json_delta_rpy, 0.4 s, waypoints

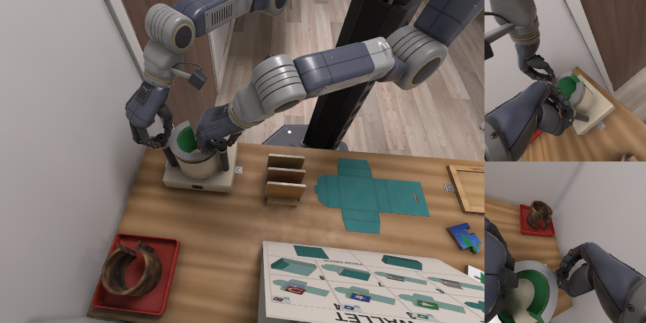R 615 -125 171, -1 1 -100, 100 2 -1, 19, tips 15 30 124, 23 65 125, 6 64 124, -10 40 62, -21 40 56. L 519 -12 171, 0 1 -100, -52 86 1, 18, tips 17 -33 123, 22 -65 125, 4 -66 124, -12 -64 122, -28 -65 109. Base. Camera 706 260 640, -34 -37 -86, -72 70 -2

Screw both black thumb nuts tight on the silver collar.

{"right": {"position": {"x": 2.7, "y": 0.9, "z": -0.2}, "rotation": {"roll": -0.7, "pitch": -0.2, "yaw": -41.1}, "grip": 0.06, "thumb": {"thumb_x": 1.7, "thumb_y": 7.5, "thumb_z": -1.8}, "index": {"index_x": -0.7, "index_y": -2.2, "index_z": -0.1}, "middle": {"middle_x": 0.1, "middle_y": -2.0, "middle_z": -0.1}, "ring": {"ring_x": 0.1, "ring_y": 0.9, "ring_z": -4.4}, "little": {"little_x": 0.1, "little_y": -0.2, "little_z": -3.1}}, "left": {"position": {"x": 1.7, "y": 1.0, "z": 0.7}, "rotation": {"roll": -0.3, "pitch": -0.2, "yaw": -40.9}, "grip": 0.05, "thumb": {"thumb_x": -2.3, "thumb_y": -7.2, "thumb_z": -1.6}, "index": {"index_x": -0.5, "index_y": 7.0, "index_z": -1.7}, "middle": {"middle_x": 0.3, "middle_y": 3.4, "middle_z": -0.3}, "ring": {"ring_x": 0.0, "ring_y": 2.4, "ring_z": 0.0}, "little": {"little_x": 0.8, "little_y": 2.3, "little_z": 0.0}}, "base": {"forward": -0.1, "left": 0.1, "turn_left": 0.0}}
